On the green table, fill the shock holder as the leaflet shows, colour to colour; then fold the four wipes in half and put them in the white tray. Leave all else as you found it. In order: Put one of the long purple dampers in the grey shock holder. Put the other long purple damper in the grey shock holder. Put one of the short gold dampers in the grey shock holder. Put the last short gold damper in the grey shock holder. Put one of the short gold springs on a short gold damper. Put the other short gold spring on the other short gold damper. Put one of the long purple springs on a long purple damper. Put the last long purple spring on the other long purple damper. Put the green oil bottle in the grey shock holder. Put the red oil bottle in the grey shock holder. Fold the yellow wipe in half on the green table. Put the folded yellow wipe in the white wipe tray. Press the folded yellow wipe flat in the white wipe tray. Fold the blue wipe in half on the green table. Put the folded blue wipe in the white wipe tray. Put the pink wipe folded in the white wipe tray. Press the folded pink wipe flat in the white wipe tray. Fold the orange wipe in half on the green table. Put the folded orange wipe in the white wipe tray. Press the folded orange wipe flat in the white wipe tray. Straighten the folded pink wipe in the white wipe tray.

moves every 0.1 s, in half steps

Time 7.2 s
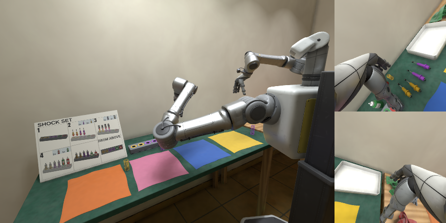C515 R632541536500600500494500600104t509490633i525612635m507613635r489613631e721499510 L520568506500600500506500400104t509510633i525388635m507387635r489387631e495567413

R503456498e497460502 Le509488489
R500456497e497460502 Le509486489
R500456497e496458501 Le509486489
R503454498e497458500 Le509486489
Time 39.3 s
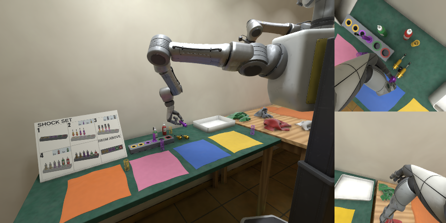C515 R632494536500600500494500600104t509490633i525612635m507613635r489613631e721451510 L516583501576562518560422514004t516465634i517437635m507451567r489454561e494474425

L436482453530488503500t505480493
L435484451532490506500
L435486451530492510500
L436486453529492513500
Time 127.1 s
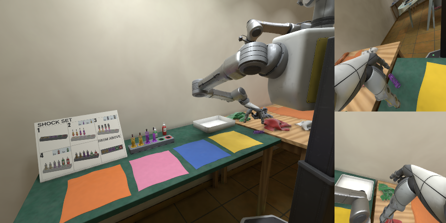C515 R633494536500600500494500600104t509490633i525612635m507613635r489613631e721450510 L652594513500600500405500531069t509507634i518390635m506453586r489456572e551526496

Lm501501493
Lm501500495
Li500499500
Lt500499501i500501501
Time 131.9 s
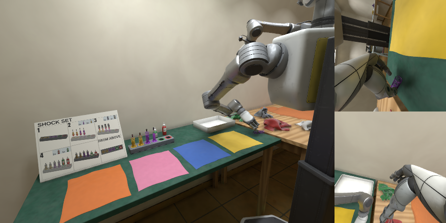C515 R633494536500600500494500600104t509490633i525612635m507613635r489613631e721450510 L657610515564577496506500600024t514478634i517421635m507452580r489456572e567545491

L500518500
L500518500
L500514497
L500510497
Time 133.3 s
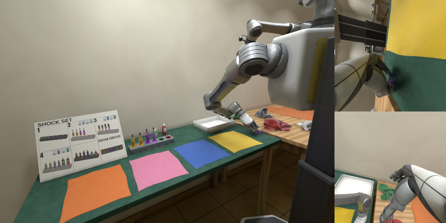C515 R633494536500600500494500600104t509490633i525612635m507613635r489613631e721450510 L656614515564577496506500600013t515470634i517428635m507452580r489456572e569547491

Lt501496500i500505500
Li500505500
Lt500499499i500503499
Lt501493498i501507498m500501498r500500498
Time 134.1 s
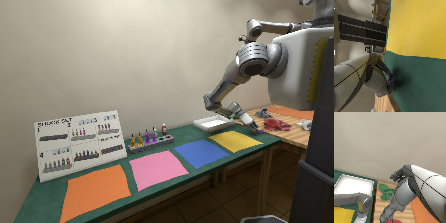C515 R633494536500600500494500600104t509490633i525612635m507613635r489613631e721450510 L656614515564577496506500600009t516468634i517432635m507453576r489456568e569547491

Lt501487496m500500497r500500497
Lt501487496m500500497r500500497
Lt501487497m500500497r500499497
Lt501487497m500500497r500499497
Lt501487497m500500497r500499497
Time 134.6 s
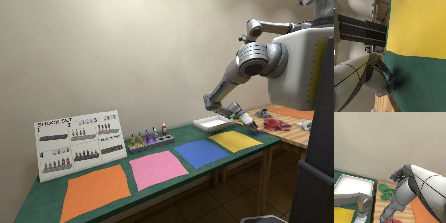C515 R633494536500600500494500600104t509490633i525612635m507613635r489613631e721450510 L656614515564577496506500600009t516468634i517432635m507452571r489455563e569547491

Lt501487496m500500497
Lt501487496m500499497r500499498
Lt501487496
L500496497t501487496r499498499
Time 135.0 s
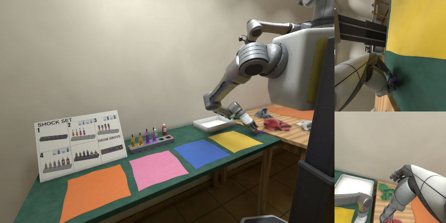C515 R633494536500600500494500600104t509490633i525612635m507613635r489613631e721450510 L656614515564577496506500600009t516467634i517432635m507451568r489454561e569547491

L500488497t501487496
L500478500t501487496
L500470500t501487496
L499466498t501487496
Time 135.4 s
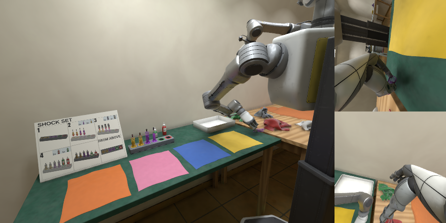C515 R633494536500600500494500600104t509490633i525612635m507613635r489613631e721450510 L656609515564577496506500600009t516467634i517432635m507451568r488453560e568545491

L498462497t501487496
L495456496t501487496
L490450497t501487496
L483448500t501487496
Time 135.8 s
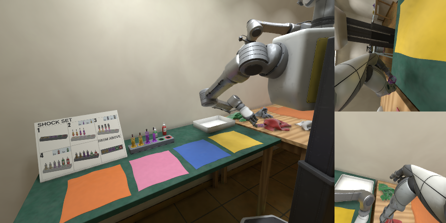C515 R633494536500600500494500600104t509490633i525612635m507613635r489613631e721450510 L655600515564577496506500600009t516467634i517432635m507451568r488453560e563541493

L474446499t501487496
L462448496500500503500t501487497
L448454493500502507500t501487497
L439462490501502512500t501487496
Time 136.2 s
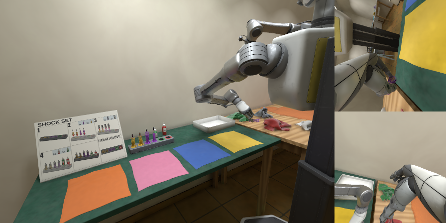C515 R633494536500600500494500600104t509490633i525612635m507613635r489613631e721450510 L645589515561579496507499600009t516468634i517432635m507451568r488453560e554535493

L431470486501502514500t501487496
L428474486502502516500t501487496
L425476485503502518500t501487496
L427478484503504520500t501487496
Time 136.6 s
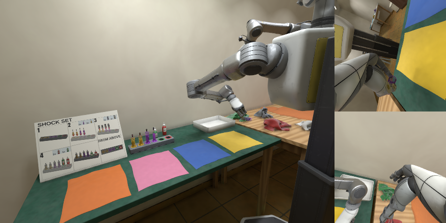C515 R632494536500600500494500600104t509490633i525612635m507613635r489613631e721450510 L628584512551586498508498600009t516467634i517432635m507451568r488453560e542526491

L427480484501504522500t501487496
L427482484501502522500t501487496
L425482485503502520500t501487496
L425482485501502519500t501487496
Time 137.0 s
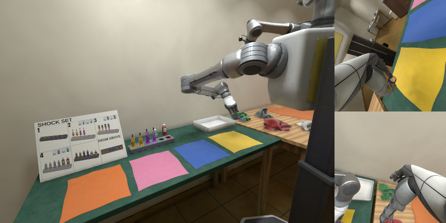C515 R632494536500600500494500600104t509490633i525612635m507613635r489613631e721450510 L611581509537593499510497599009t516467634i517432635m507451568r488453560e533518489

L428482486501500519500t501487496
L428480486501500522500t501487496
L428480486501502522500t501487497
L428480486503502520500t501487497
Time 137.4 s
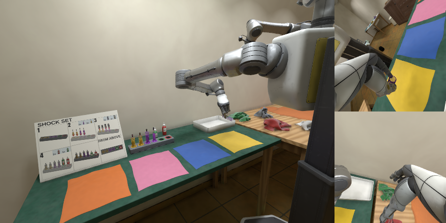C515 R632494536500600500494500600104t509490633i525612635m507613635r489613631e721450510 L594577507523597501511497599009t516468634i517432635m507451568r488453560e524510484

L428480486503500520500t501487496
L426480487501502522500t501487496
L427480489501502522500t501487496
L429482487502502523500t501487496
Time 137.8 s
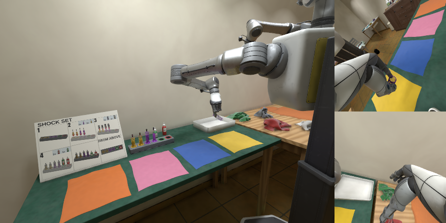C515 R632494536500600500494500600104t509490633i525612635m507613635r489613631e721450510 L577573505508600503512497599009t516467634i517432635m507451568r488453560e517502479

L428482486502502523500t501487496
L428482486504502522500t501487496
L428482486504502522500t500487496
L428484486502502523500t500487496
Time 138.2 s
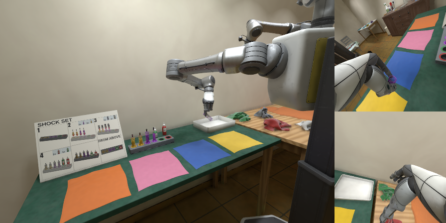C515 R632494536500600500494500600104t509490633i525612635m507613635r489613631e721450510 L559570502491599505514496599009t516467634i517432635m507451568r488453560e512495473

L426484487502502523500t500487496
L429486487502502523500t500487496e488460487
Re498502501 L429486487502502523500t500487496e491456487
L428486486502502523500t500487496
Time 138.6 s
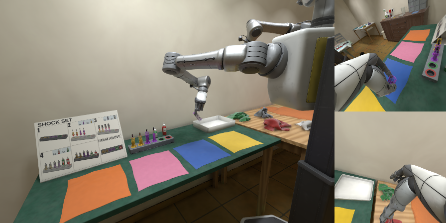C515 R632494536500600500494500600104t509490633i525612635m507613635r489613631e721450510 L542567500475597508516496599009t516467634i517432635m507451568r488453560e508487468

L427486484502502523500t500487496
L427486484502502523500t500487496
L427490484504504522500t500487496
L428490486504504522500t500487496
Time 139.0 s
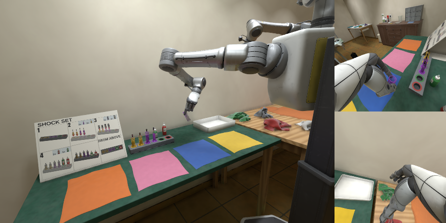C515 R632494536500600500494500600104t509490633i525612635m507613635r489613631e721450510 L524565497460591511519497598009t516467634i517432635m507451568r488453560e504483462

L428490486502502523500t500487496
L427490484503502525500t500487496
L428490483503502525500t500487497
L428490483503502525500t500487497
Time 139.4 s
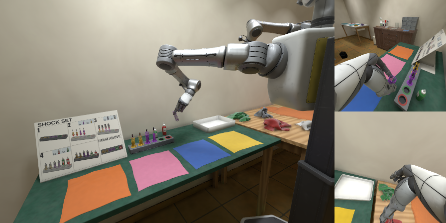C515 R632494536500600500494500600104t509490633i525612635m507613635r489613631e721450510 L507562494445582513521498598009t516468634i517432635m507451568r488453560e501480456

L428492483502502523500t500487496
L431494484504502522500t500487496
L435494486503502520500t500487496
L439496488503500518500t500487496
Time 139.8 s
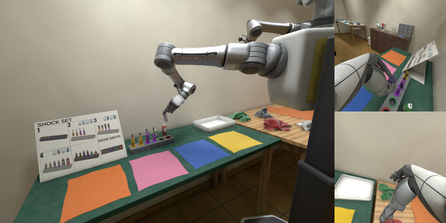C515 R632494536500600500494500600104t509490633i525612635m507613635r489613631e721450510 L491561492433573515522500598009t516467634i517432635m507451568r488453560e499479450

L445498488503500515500t500487496
L450500489501502512500t500487496e499496496
L456504490501502509500t500487496
L464508492503500508500t500487496
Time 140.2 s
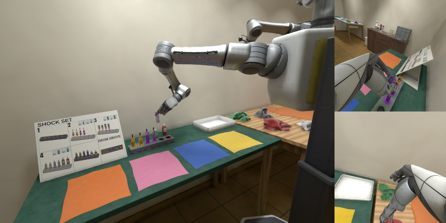C515 R632494536500600500494500600104t509490633i525612635m507613635r489613631e721450510 L479562490428567517523500597009t516467634i517432635m507451568r488453560e499478448

L471512491502500506500t500487496
L475514493t500487496
L481514494500500503500t500487496
L486512495t500487496
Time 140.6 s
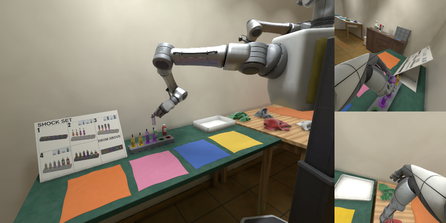C515 R632494536500600500494500600104t509490633i525612635m507613635r489613631e721450510 L474566489426565517522500597009t516467634i517432635m507451568r488453560e498479447

L489508495t500487496
L495504496501502502500t500487496
Lt500487496
Lt500487496
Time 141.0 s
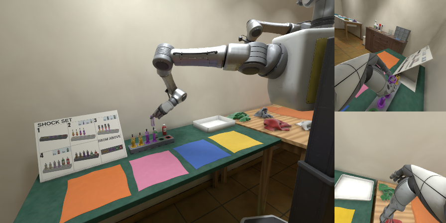C515 R632494536500600500494500600104t509490633i525612635m507613635r489613631e721450510 L472567489425564518523500597009t516467634i517432635m507451568r488453560e498480447

Lt500487496
Lt500487496
Lt500487496
Lt500487496
L503496498t500487497
Lt500487497
Lt500487496
Lt500487496
Lt500487496
L503498498t500487496
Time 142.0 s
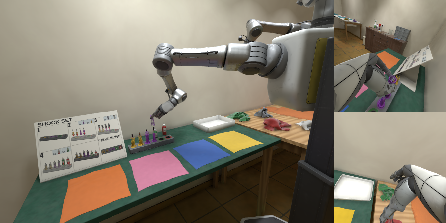C515 R632494536500600500494500600104t509490633i525612635m507613635r489613631e721450510 L473567489426564518523500597009t516467634i517432635m507451568r488453560e498480447

L503504498498500501500t500487496
L504510499497500500500t500487496
L503516500497500500500t500487496
L503520500497500500500t500487496
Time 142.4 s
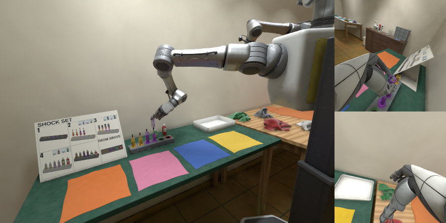C515 R632494536500600500494500600104t509490633i525612635m507613635r489613631e721450510 L473569489426565517523502597009t516467634i517432635m507451568r488453560e498482449

L503524500t500487496
L503526498t500487496
L502526496t500487496
L503524498500500500500t500487496
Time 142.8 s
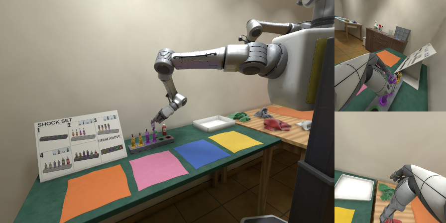C515 R632494536500600500494500600104t509490633i525612635m507613635r489613631e721450510 L473575489426565516523502597009t516467634i517432635m507451568r488453560e499486451

L503520498t500487496
L502518496t500487496
L502516496t500487496
L502516499t500487496
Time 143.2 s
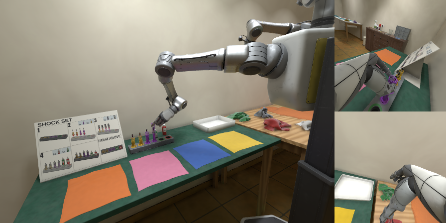C515 R632494536500600500494500600104t509490633i525612635m507613635r489613631e721450510 L473580489426565516523503597009t516467634i517432635m507451568r488453560e500489453

L502518499t500487496
L503520498t500487496
L503518498t500487496
L502518499t500487496
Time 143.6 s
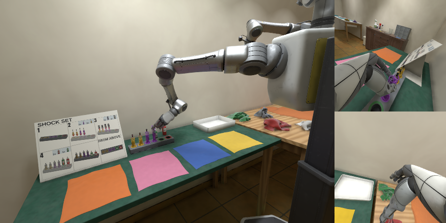C515 R632494536500600500494500600104t509490633i525612635m507613635r489613631e721450510 L473585489426565516523503597009t516467634i517432635m507451568r488453560e501492455

L500518497t500487496
L502518496t500487497
L503518498t500487497
L503516498t500487496
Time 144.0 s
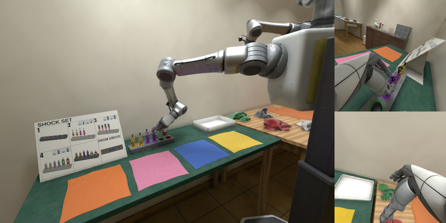C515 R632494536500600500494500600104t509490633i525612635m507613635r489613631e721450510 L473590489426565516523503597009t516468634i517432635m507451568r488453560e501495456

L503512498t500487496
L500508497t500487496
L500504497t500487496
Lt500487496
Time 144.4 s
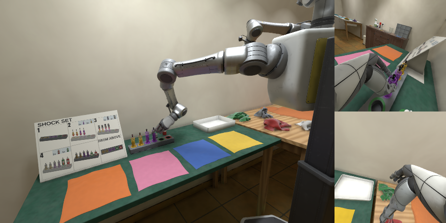C515 R632494536500600500494500600104t509490633i525612635m507613635r489613631e721450510 L473592489426565516523503597009t516467634i517432635m507451568r488453560e502497457

Lt500487496
Lt500487496
Lt500490497i501510497
Lt500497499i500503499
Lt500501500i500499500
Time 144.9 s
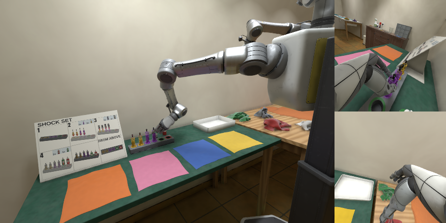C515 R632494536500600500494500600104t509490633i525612635m507613635r489613631e721450510 L473592489426565516523503597011t515468634i517432635m507451568r488453560e502497457

hold
Li500499500
Lt500501500i500499500
Lt499503500i500497500
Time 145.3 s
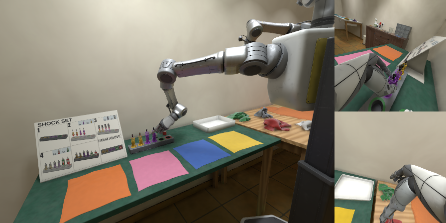C515 R632494536500600500494500600104t509490633i525612635m507613635r489613631e721450510 L473592489426565516523503597013t515470634i517430635m507451568r488453560e502497457

Lt499506500i500494500m500501504r500501503
Lt499505500i500495500m500501506r501503507
Lm499501506r501503507
Lm499500507r501502507
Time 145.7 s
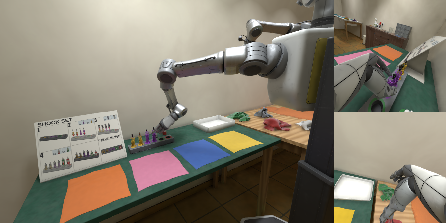C515 R632494536500600500494500600104t509490633i525612635m507613635r489613631e721450510 L473592489426565516523503597020t514475634i517424635m507453574r489456567e502497457

Lm499500506
Lm500500502r500500503
Lm500500502
Lm500500502
Lr500500501
Lm500500502
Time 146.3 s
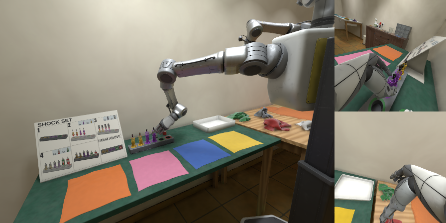C515 R632494536500600500494500600104t509490633i525612635m507613635r489613631e721450510 L473592489426565516523503597020t514475634i517424635m507453579r489456571e502497457

L503496498t499502500i499497500
L509490496t499506500i499494500
L516484491
L521480492
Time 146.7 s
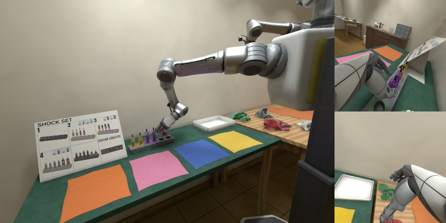C515 R632494536500600500494500600104t509490633i525612635m507613635r489613631e721450510 L475590488426565516523503597028t514480634i516418635m507453580r490456571e501496456

L525478497t500501500i500499500
L530476508
L531478519
L530488530
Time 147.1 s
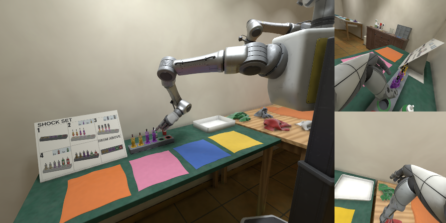C515 R632494536500600500494500600104t509490633i525612635m507613635r489613631e721450510 L481586491426565516523502597029t513480634i516418635m507453580r490456571e502494457

L526496538500498500500
L516508543501496502500
L508518541503496500500
L503526538503498500500
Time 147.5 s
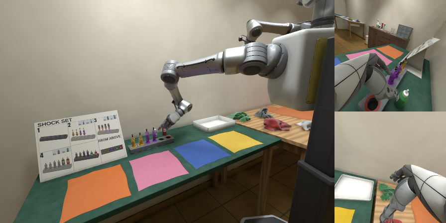C515 R632494536500600500494500600104t509490633i525612635m507613635r489613631e721450510 L484589500425565515521502598029t513480634i516418635m507453580r490456571e506498464

L499528536504498502500
L497526530
L492524523
L488520514502500499500
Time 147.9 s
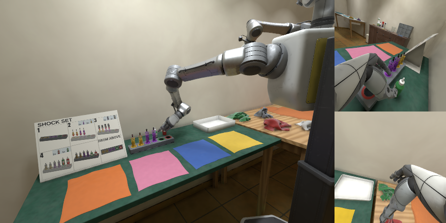C515 R632494536500600500494500600104t509490633i525612635m507613635r489613631e721450510 L482596506425564514519501598029t513480634i516418635m507453580r490456571e510504469

L485514503
L484510499
L489506498
L494502499
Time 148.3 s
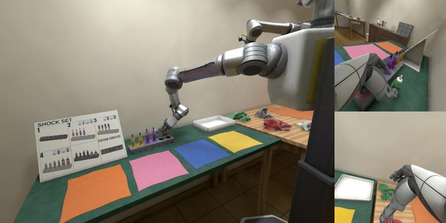C515 R632494536500600500494500600104t509490633i525612635m507613635r489613631e721450510 L478598507425564515519500598029t513480634i516418635m507453580r490456571e511507470

hold
hold
hold
L497502500
L493506500
